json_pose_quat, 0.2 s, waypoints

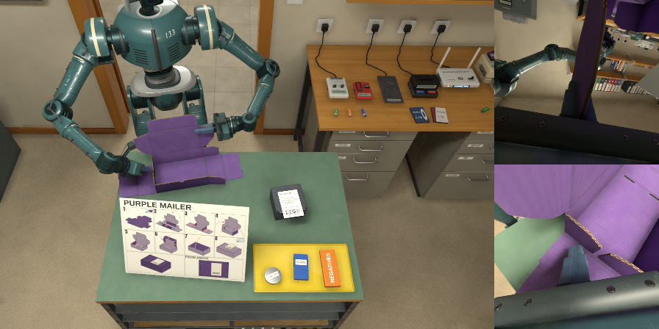R 449 -131 927, -30 56 -77, 66 71 25, 0. L 407 98 1060, -1 -100 0, 100 -1 2, 2. Base. Camera 1459 14 2269, -57 16 -81, 24 97 2
{"right": {"position": [0.449, -0.131, 0.927], "rotation": [0.250, -0.309, -0.889, -0.227], "gripper": 0.000}, "left": {"position": [0.407, 0.098, 1.060], "rotation": [0.502, 0.506, 0.491, -0.500], "gripper": 0.002}, "base": [0.000, 0.000, 0.000]}

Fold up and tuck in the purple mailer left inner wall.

{"right": {"position": [0.463, -0.174, 0.937], "rotation": [0.222, -0.508, -0.801, -0.227]}, "left": {"position": [0.408, 0.098, 1.051], "rotation": [0.506, 0.505, 0.490, -0.500], "gripper": 0.000}, "base": [0.000, 0.000, 0.001]}
